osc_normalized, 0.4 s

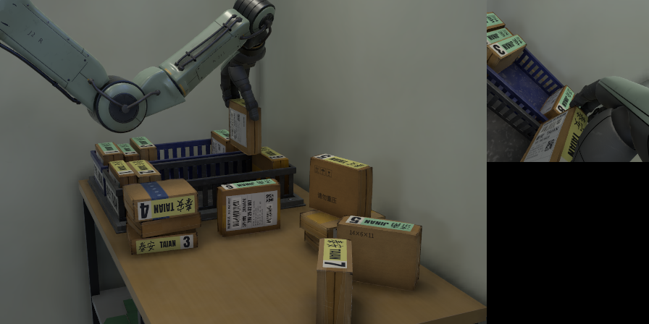R 704 104 221, 18 0 -98, 14 99 2, 115, tips 19 -14 146, 28 130 145, 6 128 149, -16 126 145. Base. Camera -22 -1221 521, 46 84 -27, 88 -48 -1

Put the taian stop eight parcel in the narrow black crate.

[-0.009, 0.012, -0.329, -0.008, -0.004, 0.013, -0.89, 0.000, 0.000, 0.000, 0.000, 0.000, 0.000, 0.000, 0.000, 0.000, 0.000, 0.000, 0.000, 0.000, 0.000, 0.000]
